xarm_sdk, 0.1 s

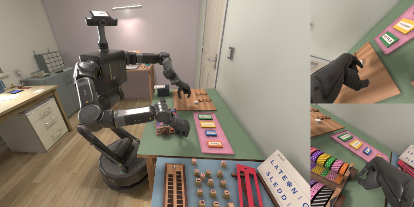R 587 -209 40, -11 24 -97, 91 41 0, 1, tips 15 35 124, 16 59 125, 7 44 75, -10 40 66, -22 39 59. L 542 146 93, -1 13 -99, -95 -31 -3, 25, tips 15 -19 125, 15 -75 125, 6 -43 74, -10 -40 66, -21 -39 59. Base. Camera 699 -814 547, -34 82 -46, 93 35 -6
right.set_servo_cartesian([586.6, -208.9, 40.0, 180.0, -15.1, 114.4])
right.set_gripper_position(9)
right.move_thumb(14.8, 35.1, 124.3)
right.move_index(15.8, 58.5, 125.5)
right.move_middle(6.6, 43.8, 74.5)
right.move_ring(-9.5, 39.9, 65.6)
right.move_little(-21.6, 39.3, 59.3)
left.set_servo_cartesian([541.9, 145.9, 92.9, -178.1, 7.5, -71.7])
left.set_gripper_position(225)
left.move_thumb(15.4, -18.8, 124.6)
left.move_index(15.0, -75.1, 125.2)
left.move_middle(6.3, -43.5, 74.0)
left.move_ring(-9.6, -40.4, 65.8)
left.move_little(-21.3, -39.1, 59.2)
base.move(0.0, 0.0, 0.0)

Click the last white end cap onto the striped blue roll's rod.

right.set_servo_cartesian([586.6, -208.8, 39.9, 179.9, -15.1, 114.4])
right.move_thumb(14.9, 35.1, 124.3)
right.move_index(15.7, 58.1, 125.4)
right.move_middle(6.6, 43.9, 74.6)
right.move_ring(-9.5, 40.3, 65.2)
right.move_little(-21.4, 39.3, 59.4)
left.set_servo_cartesian([565.9, 163.2, 90.8, -178.3, 17.4, -72.9])
left.move_thumb(15.5, -18.6, 124.2)
left.move_index(15.0, -75.0, 125.1)
left.move_middle(6.3, -43.6, 73.6)
left.move_little(-20.9, -38.4, 58.5)
base.move(0.0, 0.1, 0.0)
